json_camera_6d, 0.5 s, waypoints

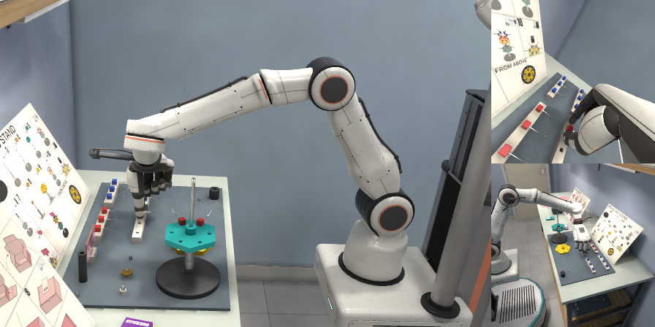R -273 113 1368, -10 90 43, -8 -43 90, 8, tips 21 46 177, 22 88 178, 9 62 106, -14 57 94, -30 56 84. Base. Camera 721, 9 -91 -40
{"arm": {"position": [-0.273, 0.113, 1.368], "rotation": [-0.992, -0.053, -0.113, -0.079, -0.435, 0.897], "gripper": 0.008, "thumb": [0.021, 0.046, 0.177], "index": [0.022, 0.088, 0.178], "middle": [0.009, 0.062, 0.106], "ring": [-0.014, 0.057, 0.094], "little": [-0.030, 0.056, 0.084]}, "base": [0.000, 0.000, 0.000]}

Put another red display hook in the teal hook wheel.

{"arm": {"position": [-0.273, 0.113, 1.367], "rotation": [-0.992, -0.051, -0.112, -0.079, -0.438, 0.896], "gripper": 0.000, "thumb": [0.021, 0.054, 0.177], "index": [0.023, 0.079, 0.178], "middle": [0.009, 0.062, 0.106], "ring": [-0.014, 0.057, 0.094], "little": [-0.031, 0.056, 0.084]}, "base": [0.000, 0.000, 0.000]}
